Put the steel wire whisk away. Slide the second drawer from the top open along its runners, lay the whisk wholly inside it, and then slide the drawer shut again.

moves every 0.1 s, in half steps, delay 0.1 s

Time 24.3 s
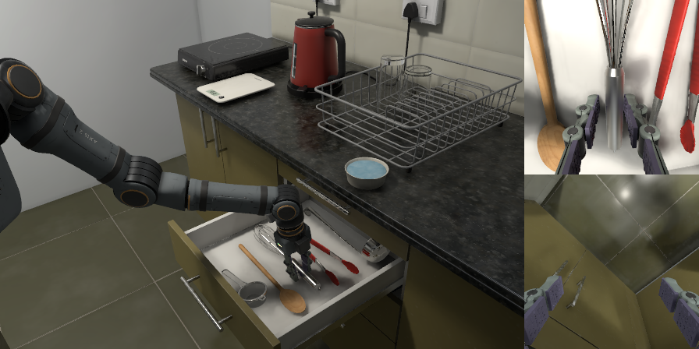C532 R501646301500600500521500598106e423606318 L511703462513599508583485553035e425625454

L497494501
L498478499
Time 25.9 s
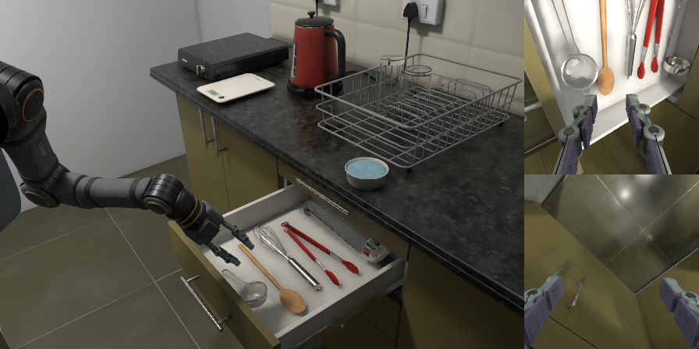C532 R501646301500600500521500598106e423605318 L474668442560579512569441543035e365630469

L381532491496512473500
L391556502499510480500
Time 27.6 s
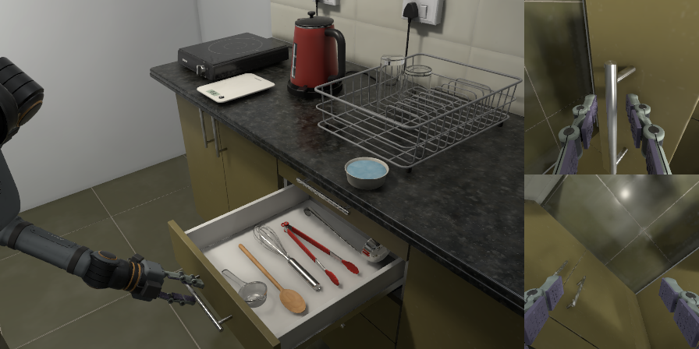C532 R501646301500600500521500598106e423605318 L444700446573563526553423535035e335621444

hold
L498500499
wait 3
L500498500500500500465
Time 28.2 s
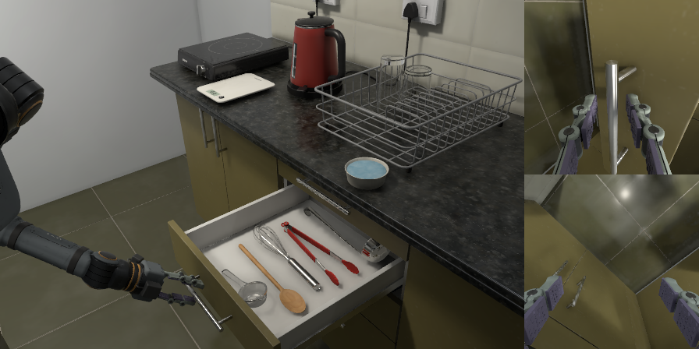C532 R501646301500600500521500598106e423605318 L444700445573563526553423535035e335621444

hold
hold
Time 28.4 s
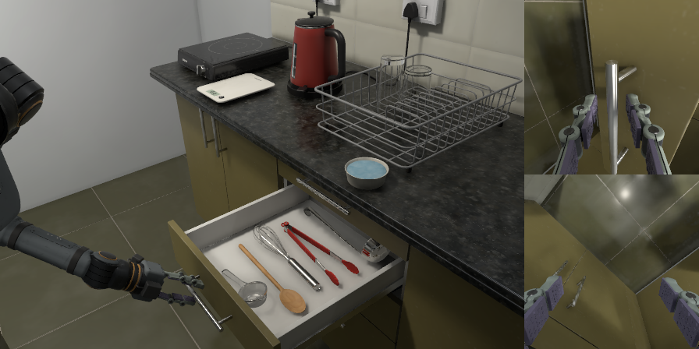C532 R501646301500600500521500598106e423605318 L444700445573563526553423535032e335621444

hold
hold
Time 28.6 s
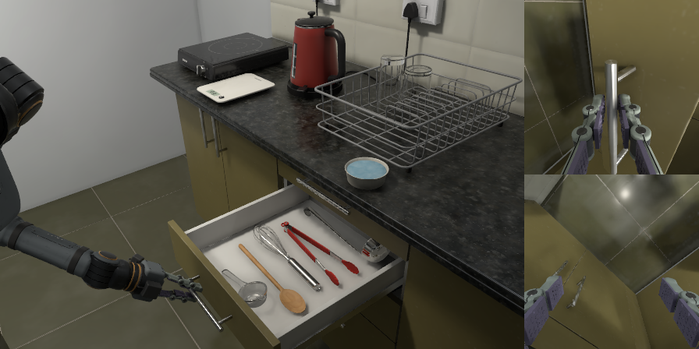C532 R501646301500600500521500598106e423605318 L445700445573563526553423535011e335621444

L497500501
L502500504
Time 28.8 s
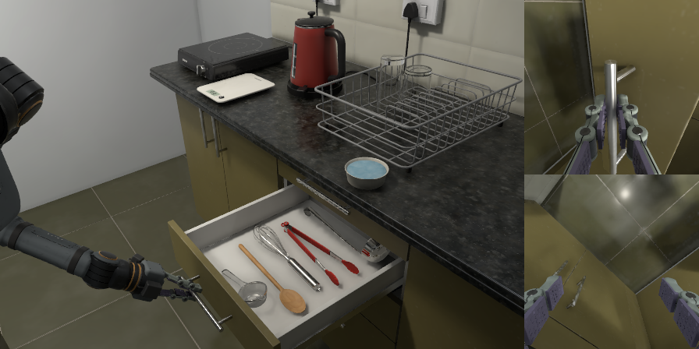C532 R501646301500600500521500598106e423605318 L445700445573563526553423535011e335621444

L512500510
L527500520
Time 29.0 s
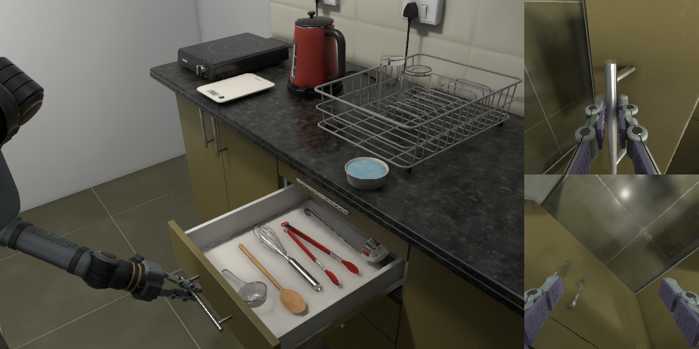C532 R501646301500600500521500598106e423605318 L445700446573563526553423535011e335621444

L546500533
L563500542
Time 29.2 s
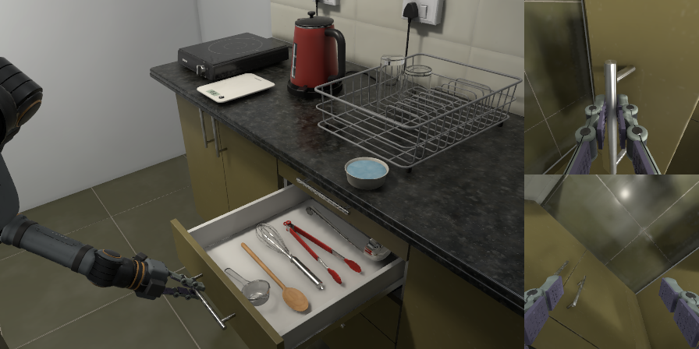C532 R500646301500600500521500598106e423605318 L447700447573563526553423535011e337622446

L577500551
L588498558
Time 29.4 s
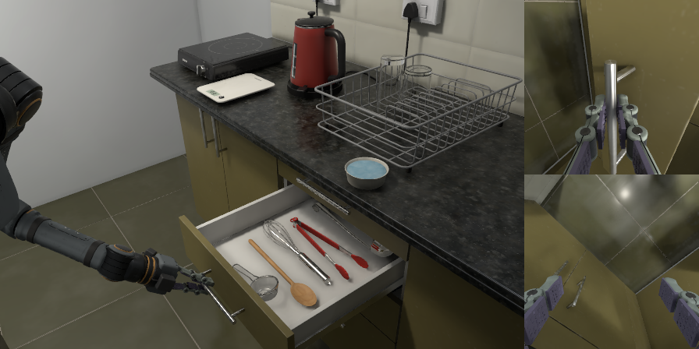C532 R500646301500600500521500598106e423605318 L452700450573563526554423535011e341625451

L597498564
L600498566
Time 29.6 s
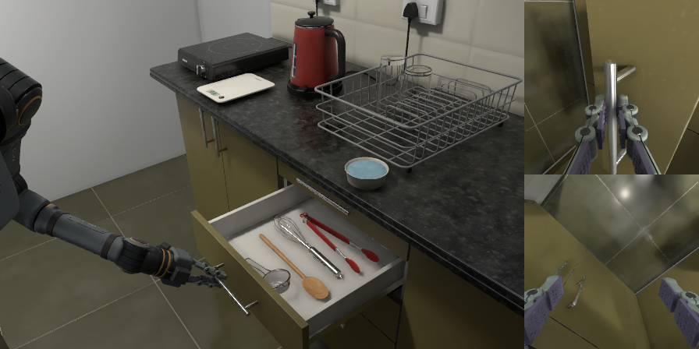C532 R500646301500600500521500598106e423605318 L462700457573563526554423535011e348627458

L602498567
L600498566
